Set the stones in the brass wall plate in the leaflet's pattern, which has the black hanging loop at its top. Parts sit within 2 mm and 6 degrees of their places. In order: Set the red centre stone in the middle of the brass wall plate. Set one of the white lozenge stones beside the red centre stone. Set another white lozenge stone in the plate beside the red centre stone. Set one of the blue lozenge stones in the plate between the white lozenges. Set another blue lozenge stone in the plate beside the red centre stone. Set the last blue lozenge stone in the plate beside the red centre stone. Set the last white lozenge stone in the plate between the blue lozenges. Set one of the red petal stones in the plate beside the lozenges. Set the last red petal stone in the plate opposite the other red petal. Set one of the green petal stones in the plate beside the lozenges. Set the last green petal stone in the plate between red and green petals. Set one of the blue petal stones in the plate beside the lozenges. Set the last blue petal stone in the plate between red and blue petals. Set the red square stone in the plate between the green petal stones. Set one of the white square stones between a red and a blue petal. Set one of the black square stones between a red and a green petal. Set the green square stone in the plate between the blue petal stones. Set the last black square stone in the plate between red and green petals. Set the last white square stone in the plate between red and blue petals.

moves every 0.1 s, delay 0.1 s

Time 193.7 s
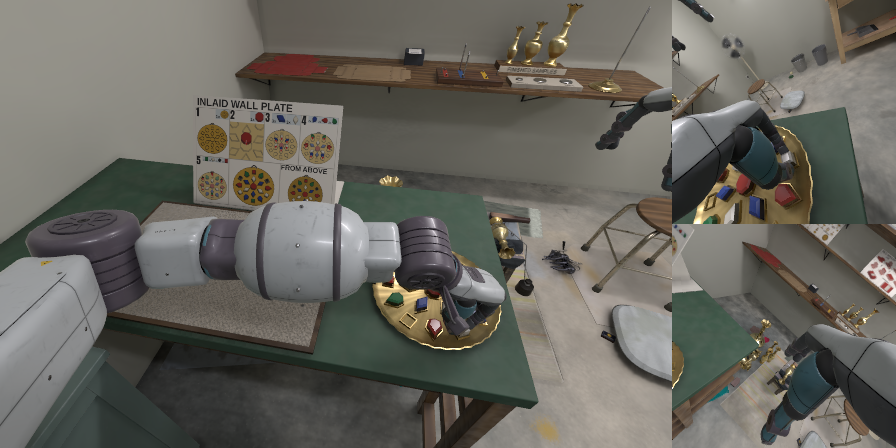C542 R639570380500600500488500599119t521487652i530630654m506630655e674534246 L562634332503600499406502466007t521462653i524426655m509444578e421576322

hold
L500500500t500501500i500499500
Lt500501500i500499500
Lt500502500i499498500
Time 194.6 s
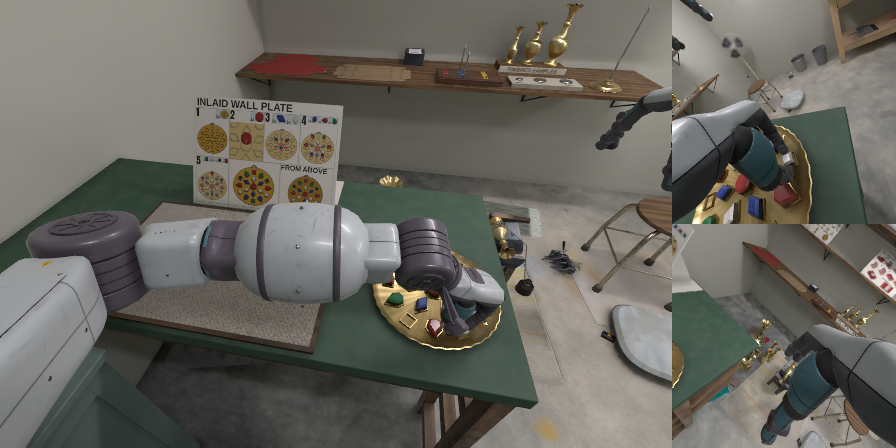C542 R639570380500600500488500599119t521487652i530630654m506630655e674534246 L562634332503600499406502466012t521465653i523421655m509445580e421576321

L500498500m500501509
L500494500m500500507
L500490500m500500507
L498487501m500500503
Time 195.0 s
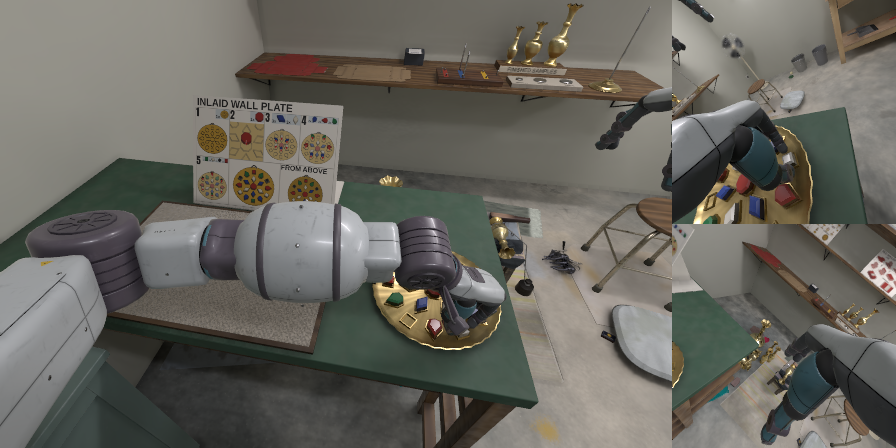C542 R639570380500600500488500599119t521487652i530630654m506630655e674534246 L562632332503600499406502466011t521465653i523420655m509446591e421575322

L491484505m500500502
L481482511t500502500i499498500
L468481518500499500500t500503500i499496500e471482496
L458483524500498500500e463480493
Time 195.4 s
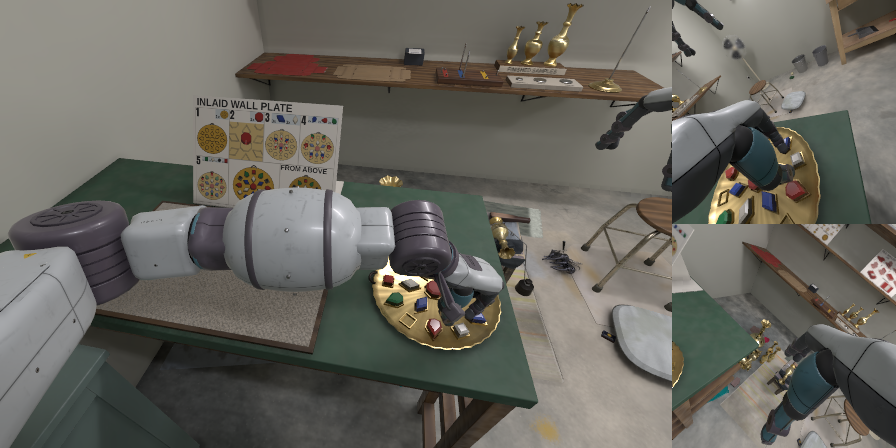C542 R639570380500600500488500599119t521487652i530630654m506630655e674534246 L556626335503600499406502466013t521465653i523419655m509446593e413570321

L453489527i500498500
L451497528500499500500
L450500529
L450500529500498501500
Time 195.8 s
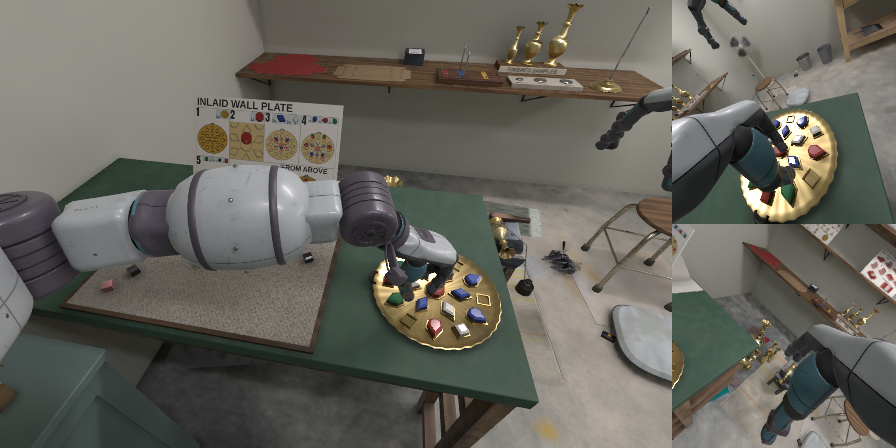C542 R639570380500600500488500599119t521487652i530630654m506630655e674534246 L534622348503600500407503464016t521467653i523416655m509446593e396565315

L450500529501498501500e465490482
L450500529e467490482
L450500529500499500500e469492481
L450501529500498500500e472495481
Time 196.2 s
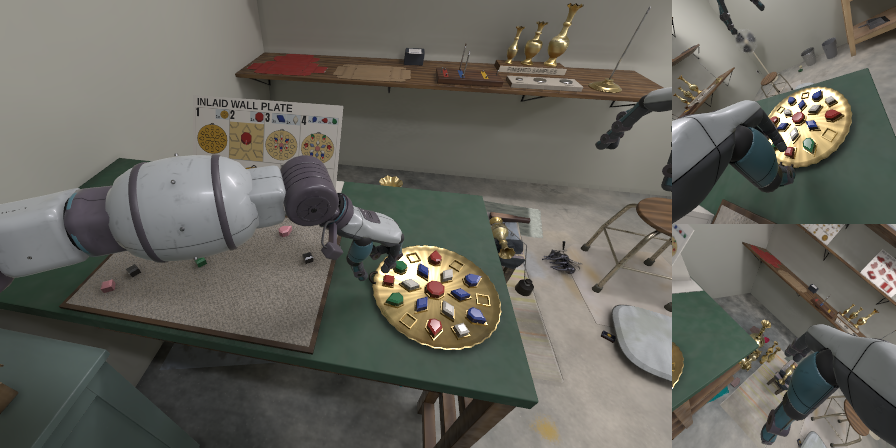C542 R639570380500600500488500599119t521487652i530630654m506630655e674534246 L515622358503600501407503462016t521467653i523416655m509446593e382562307

L450502529e475496482
L452505528500498500500e478499483
L457508525
L463511521
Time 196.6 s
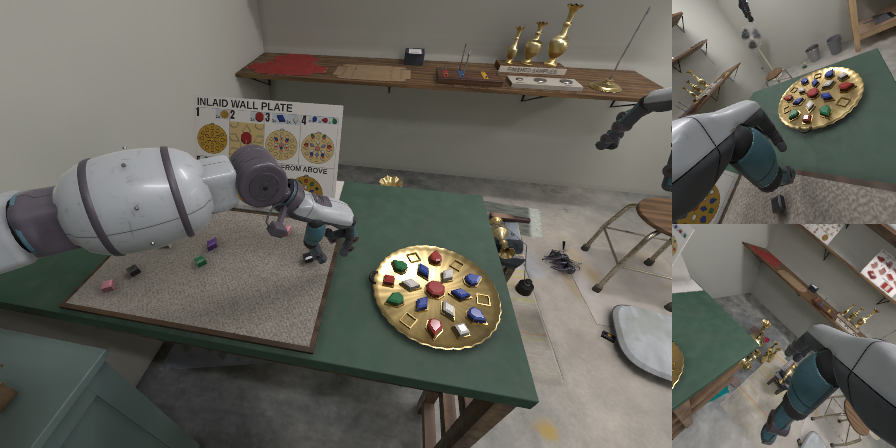C542 R639570380500600500488500599119t521487652i530630654m506630655e674534246 L494623370504600501408504460016t521467653i523416655m509446593e372561299

L473512515501499501500
L482510511
L491506506
L496503502
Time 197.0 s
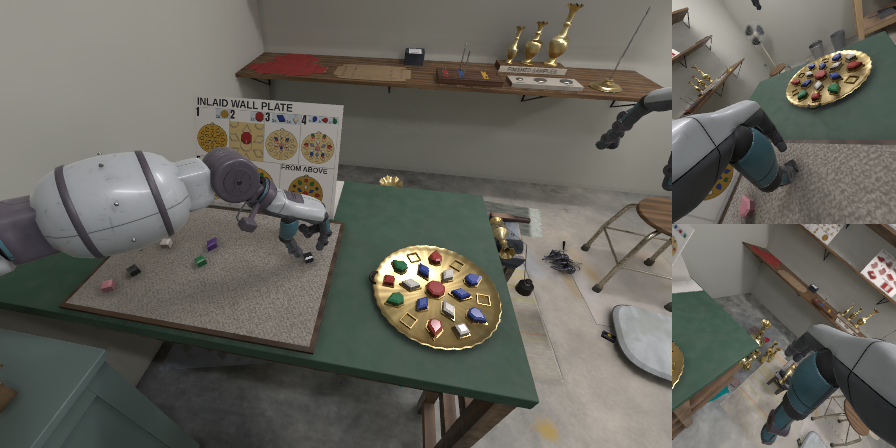C542 R639570380500600500488500599119t521487652i530630654m506630655e674534246 L483628376503600502409504459016t521467653i523416655m509446593e370563296

hold
hold
hold
L499503501500499500500
L499506501499498500500
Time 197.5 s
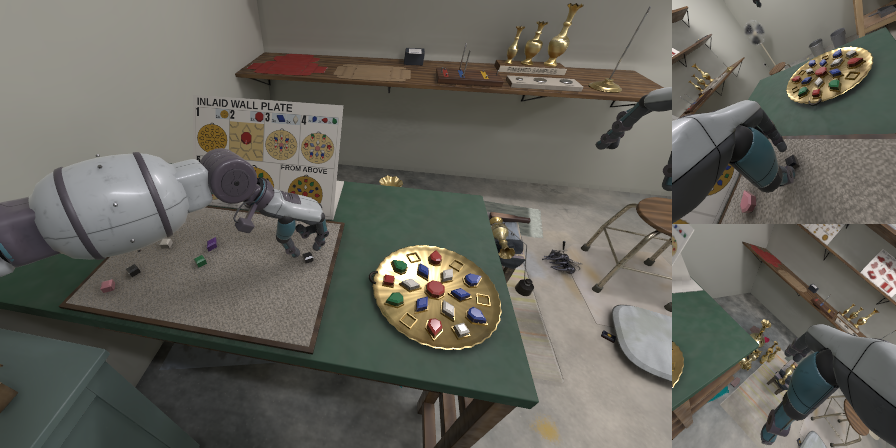C542 R639570380500600500488500599119t521487652i530630654m506630655e674534246 L483628376503600502409503459016t521467653i523416655m509446593e370563296

L499510501499498499500
L500512500
L499510500500499500500e500501499
L500506500t500499501i500503500
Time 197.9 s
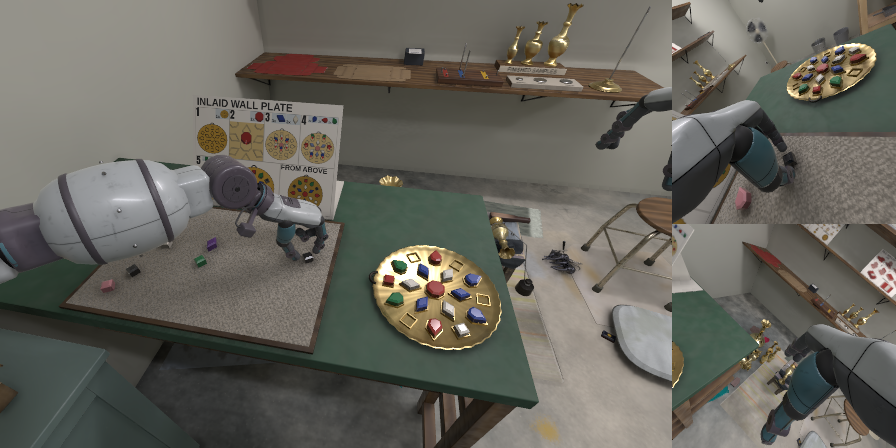C542 R639570380500600500488500599119t521487652i530630654m506630655e674534246 L483632376504600501410504457016t521467653i523416655m509446593e370565296

L500503501t500495500i500506500
hold
L500501500t500494500i501506500
Lt500496500i501506500
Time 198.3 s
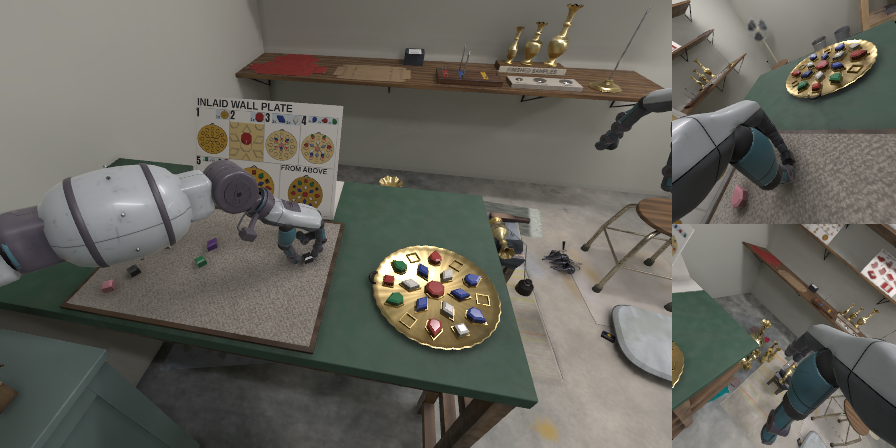C542 R639570380500600500488500599119t521487652i530630654m506630655e674534246 L483634377503600501410503456009t521464653i523422655m509446593e370565296

Lt500496500i501506500
Lt500499499i500502499
L500498500t501494498i501505498m500500498
L500494500t501490497i501509497m500501496
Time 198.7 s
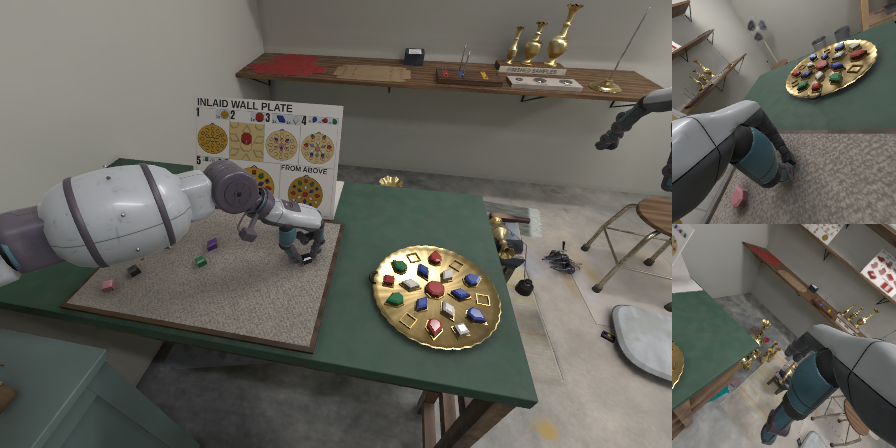C542 R639570380500600500488500599119t521487652i530630654m506630655e674534246 L483634377503600501410503456007t521463653i524425655m509446593e370565296

L500488500t501487497i502512497
L500485500m500500496
L500489500i502511496m500500496
Lm500500496
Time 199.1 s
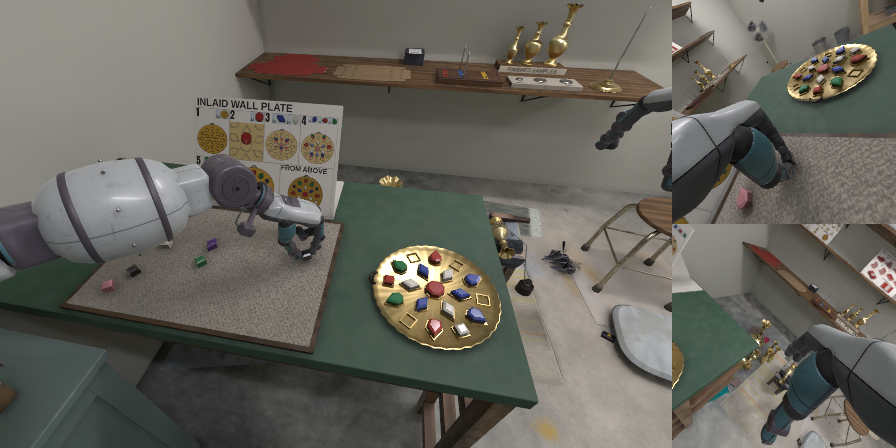C542 R639570380500600500488500599119t521487652i530630654m506630655e674534246 L483629377503600501410504457005t521461653i524426655m509446588e370563296

L500500500m500500496
hold
L501499500500501500500t502488497m500500496
L506496496500504500500
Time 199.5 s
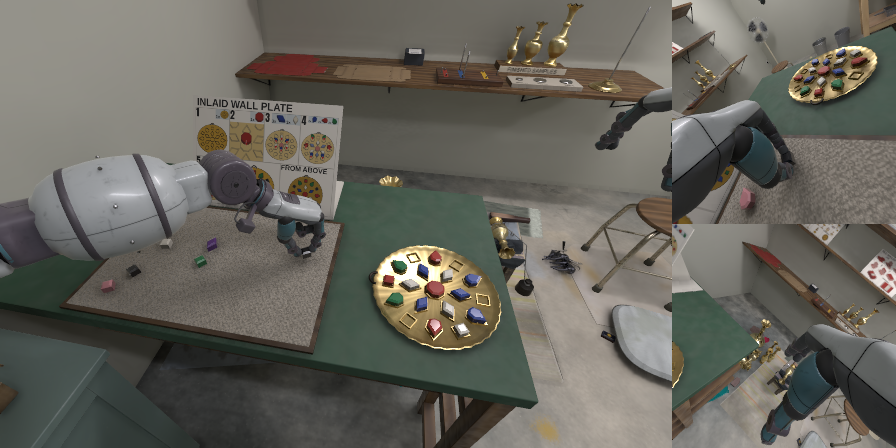C542 R639570380500600500488500599119t521487652i530630654m506630655e674534246 L483628376503600501410503457005t521461653i524426654m509446584e370563296

L512492491500507500500m500500496
L520494486500511500500
L526498482500515500500e512501511
L530501479500518500500t503488497m500498499
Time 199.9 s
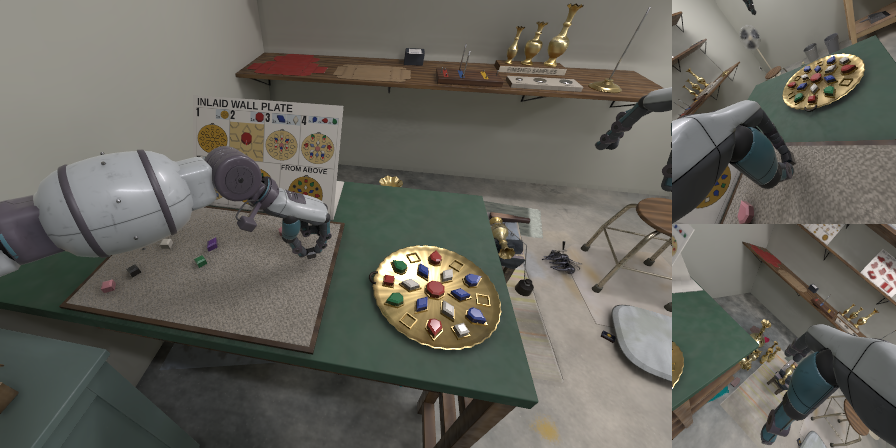C542 R639570380500600500488500599119t521487652i530630654m506630655e674534246 L489626372504600501405504468005t521461653i524426654m509446580e373563299

L530500479499519500500
L531500478499519500500
L531500479499518500500
L531500478499518500500e524504516
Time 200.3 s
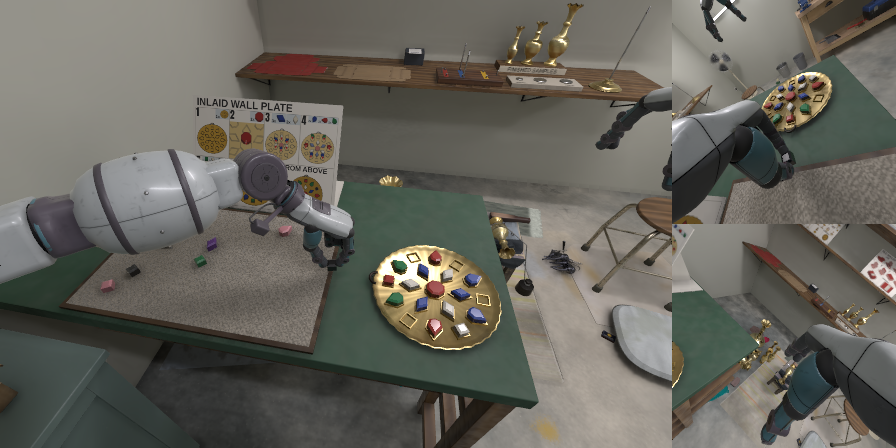C542 R639570380500600500488500599119t521487652i530630654m506630655e674534246 L502626363504600500400504496006t521461653i524426654m509444579e381566305

L531500478499519500500e525503516
L531500479499519500500e527504516
L531500478499519500500e529506516
L531500478499519500500e530505516
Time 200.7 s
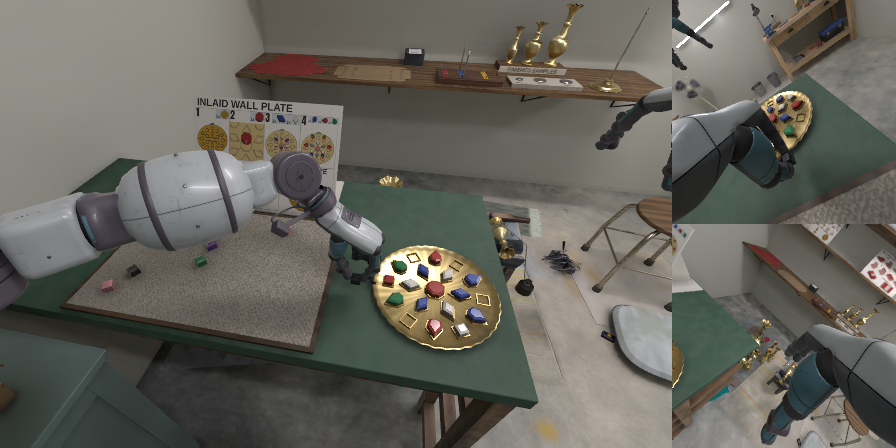C542 R639570380500600500488500599119t521487652i530630654m506630655e674534246 L515626354504600498403504523006t521461653i524426654m509444579e392568312

L531500478499518500500
L531500478499518500500
L531501478500518501500
L528505481500517501500
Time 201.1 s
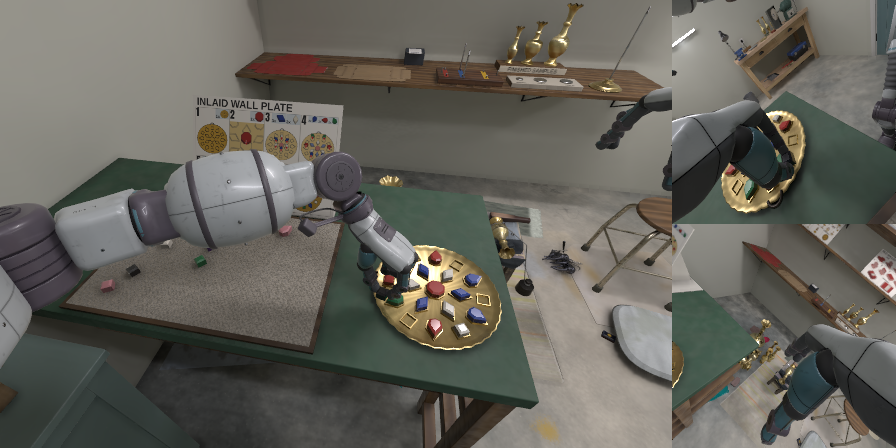C542 R639570380500600500488500599119t521487652i530630654m506630655e674534246 L528626344503600496413505549006t521461653i524426654m509444579e406570318

L523509484499514500500e529504509
L517510488499510500500
L511509492500506500500
L505507495500503500500
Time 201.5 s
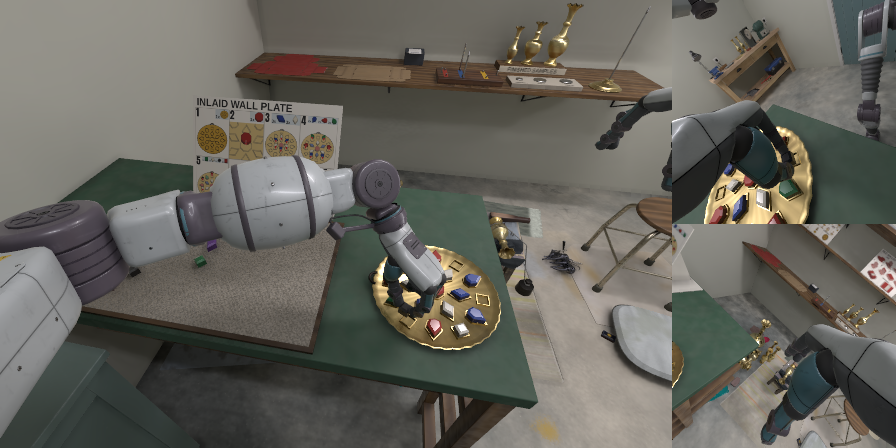C542 R639570380500600500488500599119t521487652i530630654m506630655e674534246 L537629338502600495423505564006t521461653i524426654m509444579e416572321

L502503498500502500500
hold
hold
hold
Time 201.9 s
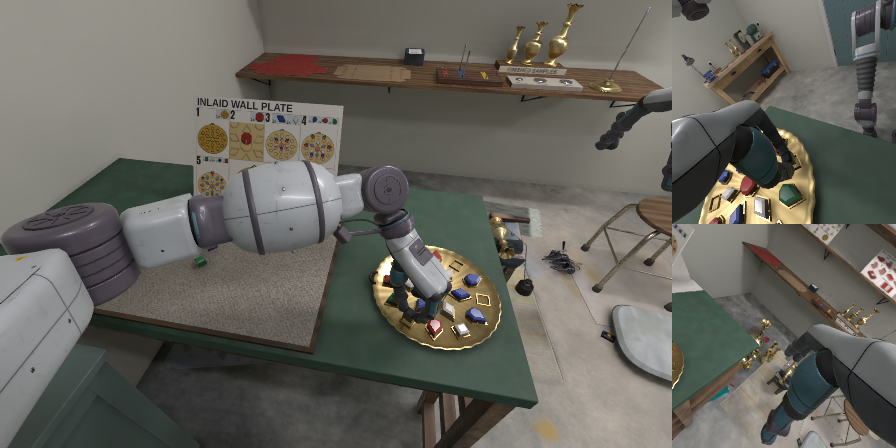C542 R639570380500600500488500599119t521487652i530630654m506630655e674534246 L538631337502600495425505566006t521461653i524426654m509444579e417573321

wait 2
L500501500
L500503499500500499500
L500505499500501499500
L500505500
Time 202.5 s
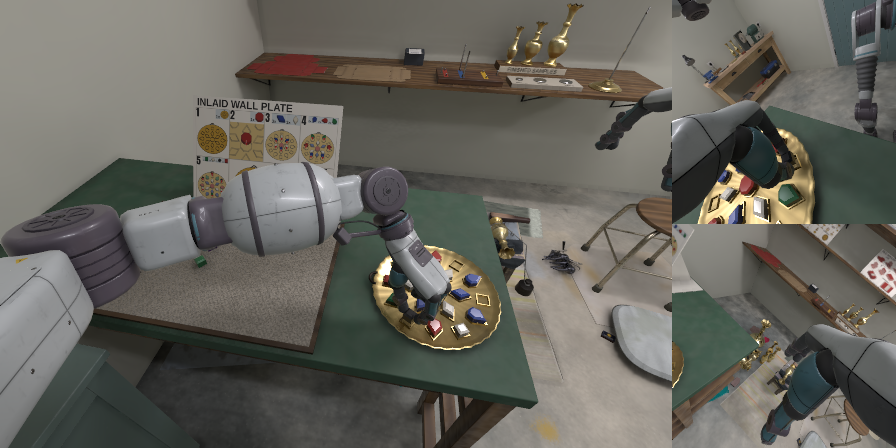C542 R639570380500600500488500599119t521487652i530630654m506630655e674534246 L538632337503600495425505566006t521461653i524426654m509444579e417574321

L500505500
L500505500
hold
L500501500t502491498i501508498
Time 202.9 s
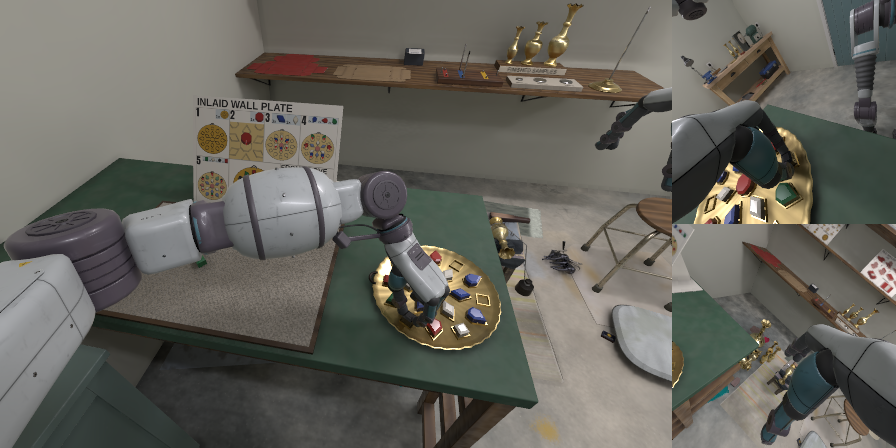C542 R639570380500600500488500599119t521487652i530630654m506630655e674534246 L538634337503600495426505567006t521461653i524426654m509444579e417575321

L500501500t501497499i500503499
Lt500501500i500499500
L500501500
Lt500501500i500499500
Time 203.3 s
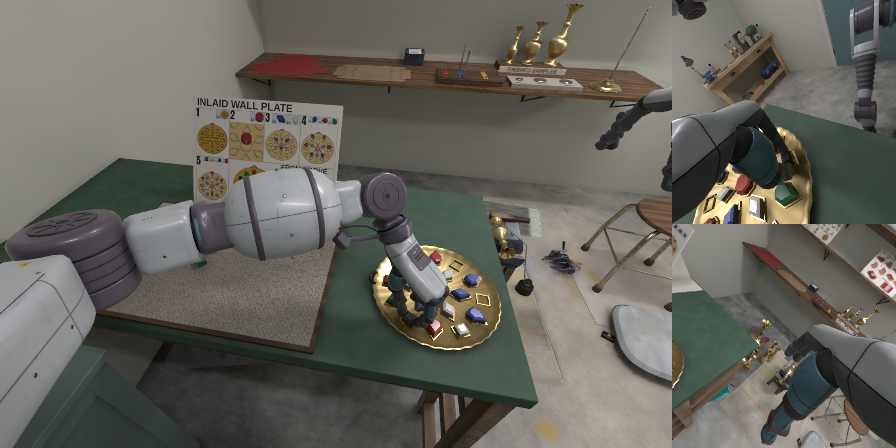C542 R639570380500600500488500599119t521487652i530630654m506630655e674534246 L538634337503600495426505567009t521463653i524424655m509444579e417575321

Lt500501500
Lt500502500i500498500
hold
hold
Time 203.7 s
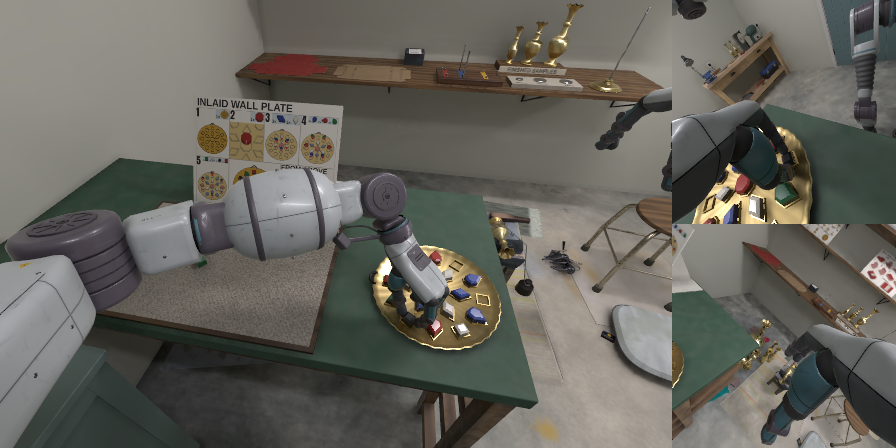C542 R639570380500600500488500599119t521487652i530630654m506630655e674534246 L538634337503600495426505566011t521465653i524422655m509444579e417575321

Lt500499500i499498500m500501505
Lt500499500m500502509
Lm500502509
L500497500i500499500m499500505
L500494500m499499504
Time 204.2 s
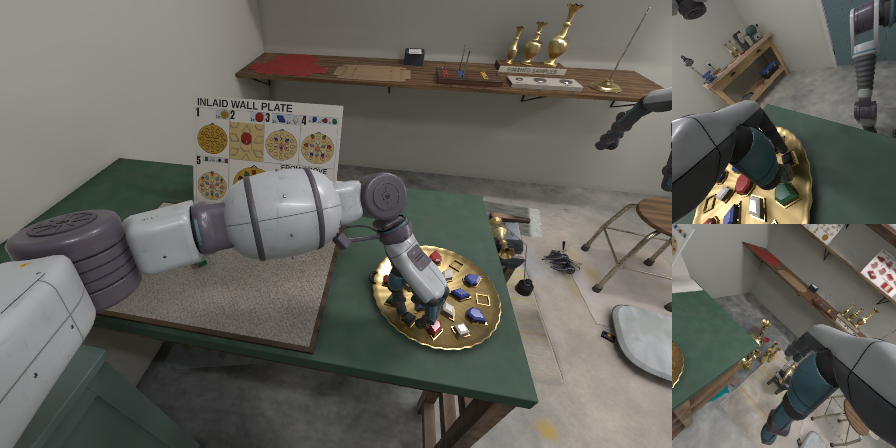C542 R639570380500600500488500599119t521487652i530630654m506630655e674534246 L538634337503600495425505566010t521464653i523421655m509446588e417575321

L500490500m500500503
L498487500500499500500m500500503
L490484503500496500500m500500503
L479482506500493500500t500502500i499498500e475487496
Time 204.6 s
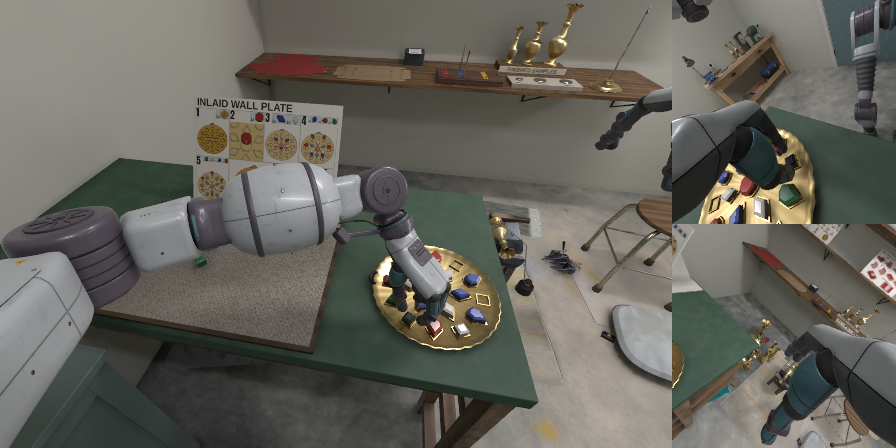C542 R639570380500600500488500599119t521487652i530630654m506630655e674534246 L537629338503600495424505565011t521464653i523420655m509446592e414573321

L465481511501489500500t500504500i499497500e461485490
L456483514500485500500e452488483
L449490516500483499500i500498500e448492477
L447497516500482499500e448495473
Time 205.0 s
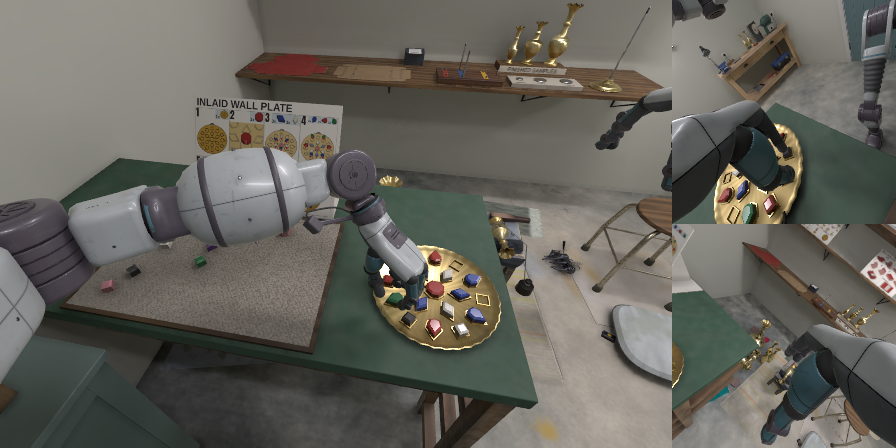C542 R639570380500600500488500599119t521487652i530630654m506630655e674534246 L520622343504600497412505548016t521468653i523417655m508446593e396568314

L446500516500481500500e450495471
L446500516500481500500e453494470
L446500517500482500500e456494469
L446500517500482500500e460494468
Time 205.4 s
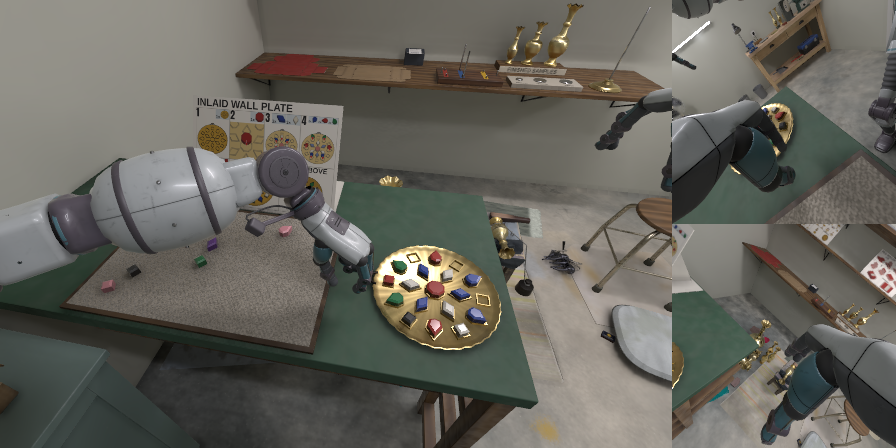C542 R639570380500600500488500599119t521487652i530630654m506630655e674534246 L499622349504600498403505525016t521468653i523417655m508446593e375565301

L447500517500482500500e463493467
L447500516500482501500e465491467
L447500516500481501500e468492467
L446500516501481500500e470494466
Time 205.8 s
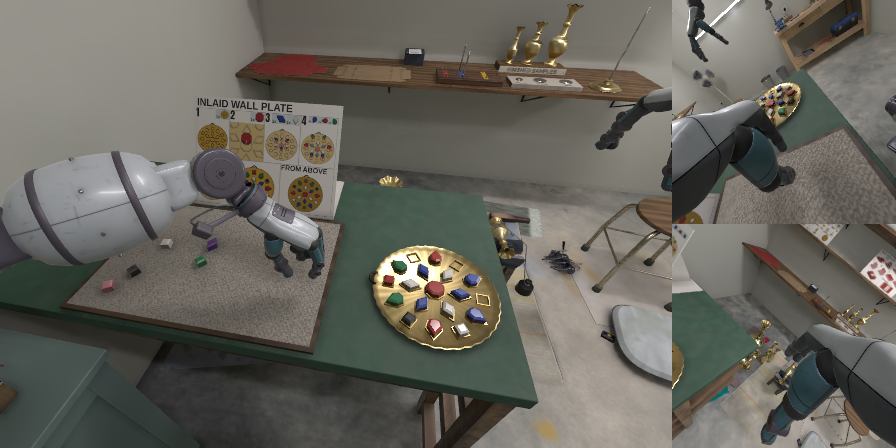C542 R639570380500600500488500599119t521487652i530630654m506630655e674534246 L477622356504600499400504499016t521468653i523417655m508446593e361562287

L446500517501482500500e473492468
L446501516500482500500e476492469
L447500517500482501500e479492471
L447500517500481501500e481492472
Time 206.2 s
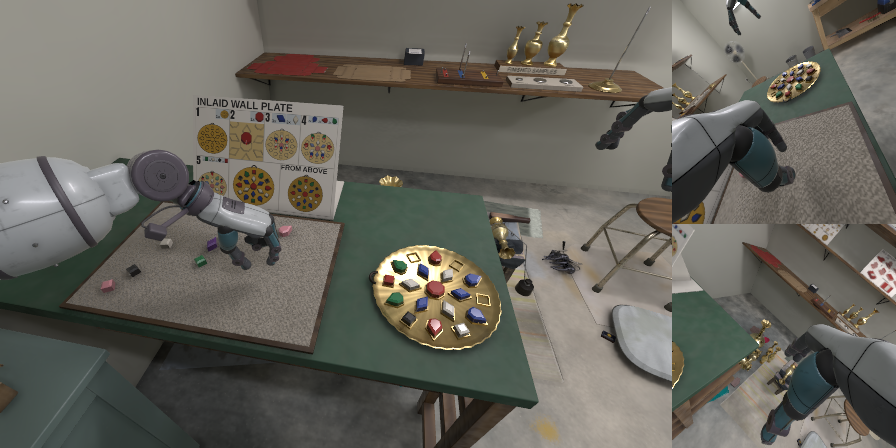C542 R639570380500600500488500599119t521487652i530630654m506630655e674534246 L451622364504600501405504468016t521468653i523417655m508446593e350559273

L447502516500481501500e483493473
L448503516501482500500e486494476
L453508514501484500500
L460512512501486501500
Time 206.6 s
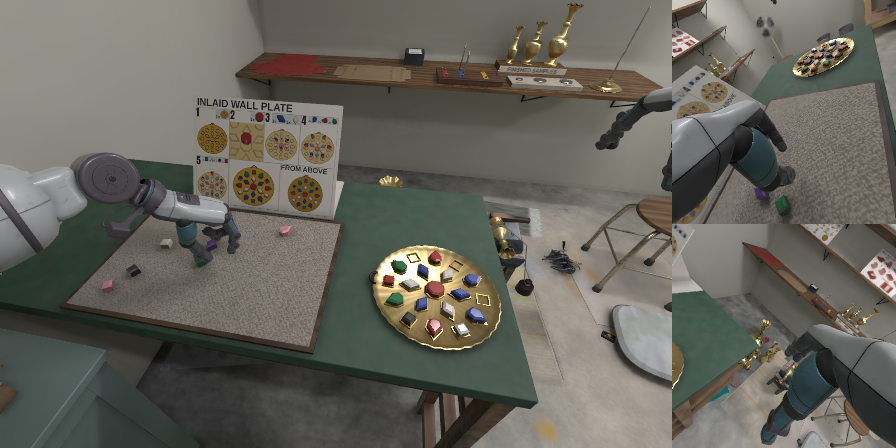C542 R639570380500600500488500599119t521487652i530630654m506630655e674534246 L431623370504600501415504447016t521468653i523417655m508446593e344557263

L471512509500490501500
L482509506500494501500
L491506503501497501500
L495503502501498500500
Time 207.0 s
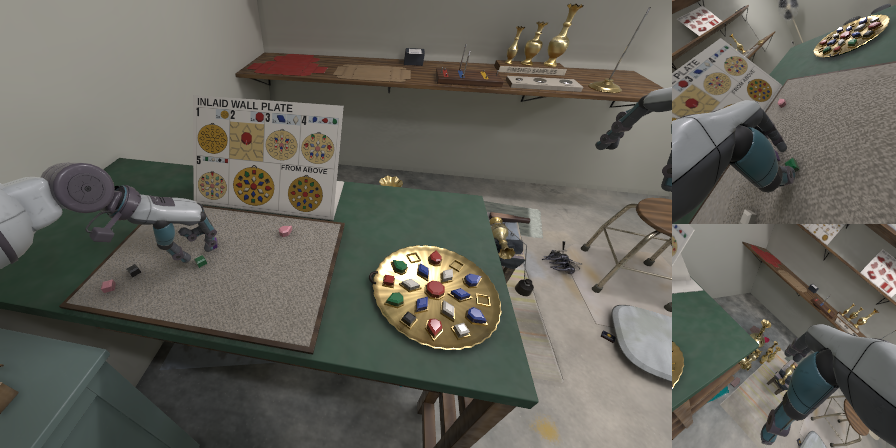C542 R639570380500600500488500599119t521487652i530630654m506630655e674534246 L420627373503600502423503436016t521468653i523417655m508446593e343557260

L498501500
hold
hold
hold
